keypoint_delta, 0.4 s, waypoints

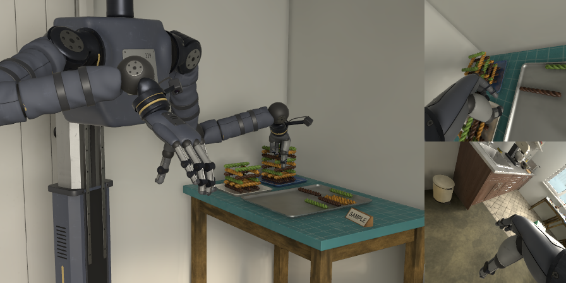R -50 257 1095, 0 100 0, 82 0 -57, 96, tips 15 -12 123, 21 106 124, 4 106 125, -13 107 122, -28 104 102. L 258 430 2123, -1 100 0, -21 0 -98, 11, tips 15 -29 124, 15 -65 126, 6 -44 73, -10 -40 66, -21 -39 59. Base. Camera 541, 0 16 99, 100 0 0

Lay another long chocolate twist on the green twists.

R500500500 L565535489488500503519500498t500500500i500501500m500500501r500500500l500500500 B500500500
